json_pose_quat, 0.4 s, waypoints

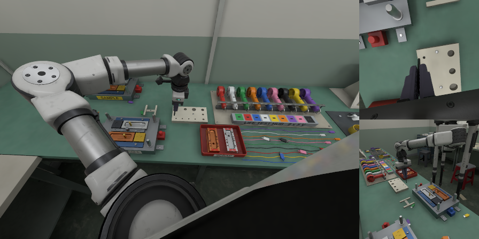R 653 -175 115, 3 13 -99, 93 -37 -1, 4. Base. Head -22 52. Camera 240 -29 584, 57 -23 -79, -38 -93 0
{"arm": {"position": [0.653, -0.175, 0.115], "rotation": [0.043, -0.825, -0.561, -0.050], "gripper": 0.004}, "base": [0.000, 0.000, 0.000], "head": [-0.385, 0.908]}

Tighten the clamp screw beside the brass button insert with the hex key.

{"arm": {"position": [0.615, -0.073, 0.128], "rotation": [0.026, -0.762, -0.646, -0.026], "gripper": 0.000}}
